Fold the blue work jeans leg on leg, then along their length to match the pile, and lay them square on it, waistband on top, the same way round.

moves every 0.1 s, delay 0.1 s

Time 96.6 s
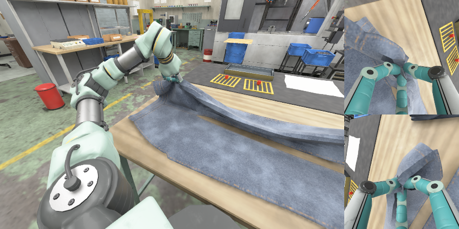C536 R666563297555569547447572455004t500490644i509505642m491506643e624535201 L508559403529577558534436569003t500511644i507495643m492496643e433549353 E552536

R510499467500506500500 L534498503500506500500 B501492525
R509498467500507500500 L534498501500506500500 B501492525
R509498467500507500500 L534497501501507500500 B500493525
R507498468500507500500 L533498500501507500500 B500493524
R506497468500506500500 L531497500501506499500 B500493523
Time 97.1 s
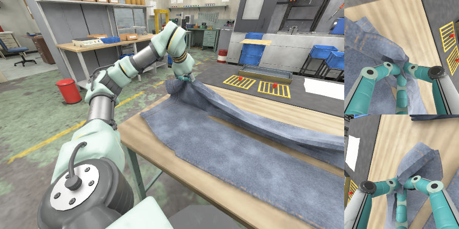C536 R670563284559569542443572460004t500490644i509505642m491506643e625535191 L523560404533577555540436565003t500511644i507495643m492495643e443549357 E552536

R506499469500506500500 L532498499500506500500 B500493523
R506500469500506500500 L532498498500506500500 B500493523
R505499470500506500500 L531498497500506500500 B501493522
R504498471500506500500 L529498497500505500500 B501493521
R504498472500505500500 L528498497500505500500 B500494520
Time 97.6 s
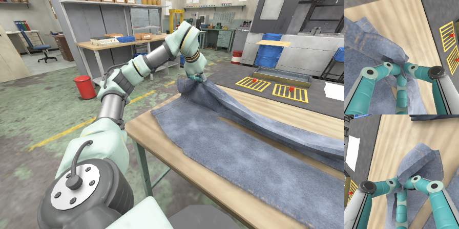C536 R673563272562569536440572465004t500490644i509505642m491506643e626535182 L536560404538577551546436562003t500511644i507495643m492495643e454548359 E552536

R503498473500505500500 L527498497501505500500 B500494520
R502498473500505500500 L525497496501505499500 B500494519
R502498475500505500500 L525498496501505499500 B500494518
R502499475500505500500 L524498496500505500500 B500495517
R501499477500504500500 L523498496500505500500 B501495516
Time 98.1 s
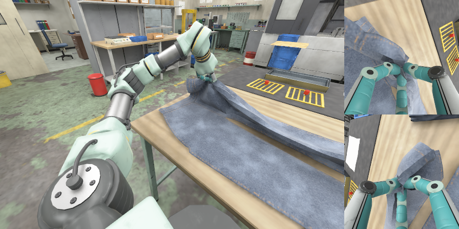C536 R674563261565569532438572469004t500490644i509505642m491505643e625535174 L548560403542577549550436558003t500511644i507495643m492495643e463548360 E552536

R501499479500504500500 L521498496500504500500 B500495515
R501498480500504500500 L520498496500504500500 B500496515
R500498480500504500500 L517497495 B500496514
R499497482500503500500 L516497496500503499500 B500496512
R499499484500503500500 L515498496500503499500 B500497511
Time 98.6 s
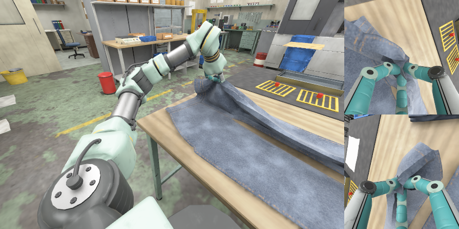C536 R675563253566569528436572473004t500490644i509505642m491505643e624535168 L556560402544577546553436555003t500511644i507495643m492495643e470547360 E552536

R500499485500503500500 L514498496501503500500 B500497510
R499499488500503500500 L511498497501502500500 B500497509
R499498488 L510498497500502500500 B500498508
R499498489500502500500 L509498497 B500498507
R499498492 L507498498500502500500 B500498505
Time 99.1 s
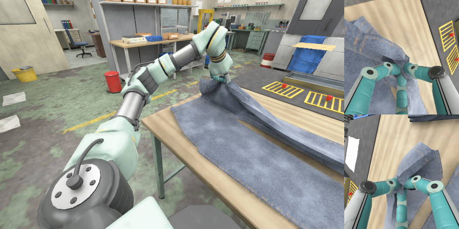C536 R674563248567570526435572475004t500490644i509505642m491505643e623535165 L562559401546577545555436553003t500511644i507495643m492495643e474547361 E552536

R499498493 L505498497 B500499504
R500498494500501500500 L504498498 B500499503
hold
L501498499
hold
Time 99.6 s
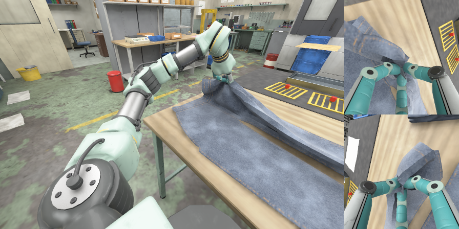C536 R674563245567570524435572476004t500490644i509505642m491505643e622535163 L564560400547577544556436552003t500511644i507495643m492495643e476547361 E552536

L499498499
hold
hold
L499498499
E498500
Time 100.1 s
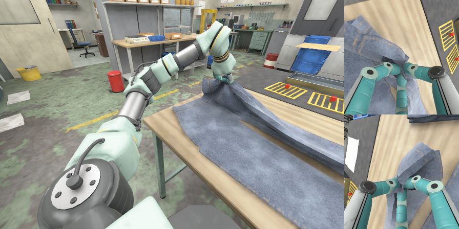C536 R675563245567570524435572476004t500490644i509505642m491505643e622535163 L564560400547577544556436552003t500511644i507495643m492495643e476547361 E552536

E482502
E454505
E419509
E389512
E371514
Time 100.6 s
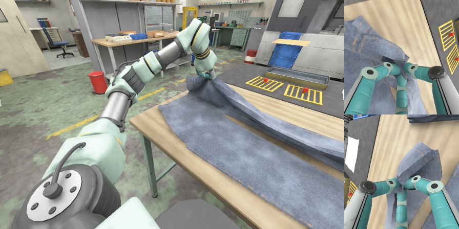C537 R666562282561570538441572463004t500490644i509505642m491505643e633535190 L526559410536577553544436563003t500511644i507495643m492495643e448546353 E539537

E368515
E380514
E407511
E443506
hold
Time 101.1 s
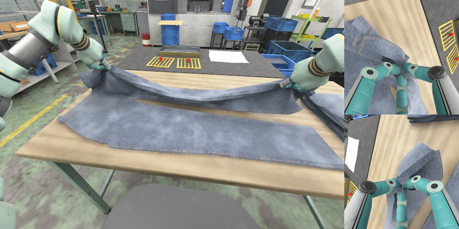C541 R601560370527570567474572435004t500490644i509505642m491505643e628533276 L412557391498577564498436577003t500511644i507495643m492495643e383544299 E504541

hold
hold
hold
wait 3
R501498497 L500498498
R503498495500498500500 L500498496501501500500
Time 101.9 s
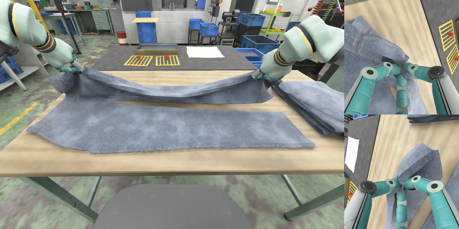C541 R592560376523570568478572434004t500490644i509505642m491505643e625533283 L403557385495577564494436577003t500511644i507495643m492495643e379544292 E500541

R505497492501497500500 L499497494502501500500
R508496488501495500500 L498497492503502500500
R510496485502494500500 L498496490503502500500
R511495484501493500500 L497496489503502500500
R512495483501492500500 L497496488503503500500
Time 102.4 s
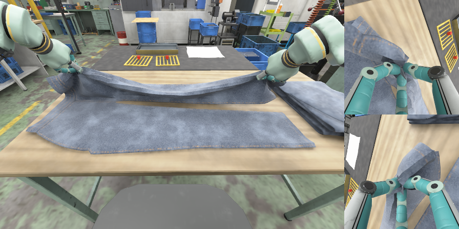C541 R595560372519569570482573433004t500490644i509505642m491505643e628534279 L402557383496575566495434575003t500511644i507495643m492495643e377545289 E500541

R512495483501492500500 L498496489504503500500
R512496483502492500500 L497496489504503500500
R512496483502493500500 L498496489504503500500
R511496484501493500500 L497496489503502500500
R511496485501494500500 L497496490503502500500m524513482
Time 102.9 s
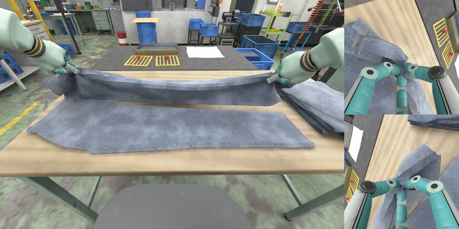C541 R599558365510567573491574433004t500490644i508505642m491505643e635538268 L401555379499571570499430571003t500511644i507495643m492495643e372548284 E500541

R508496488501495500500 L497497492
R507497491501496500500 L497498494502501500500
Rm523487483
hold
hold
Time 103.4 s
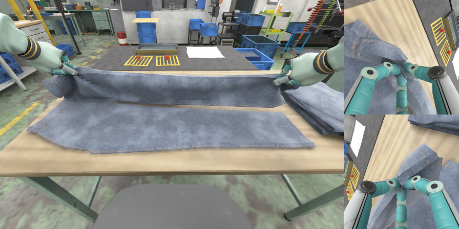C541 R601558362506567574494574433004t500490644i508505642m491505643e638540264 L401555377500570572500428570003t500511644i507495643m491495643e370549282 E500541

hold
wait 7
L498498497
R502499498 L498498496
R502501496 L498499493501500501500
R502502494 L498500490
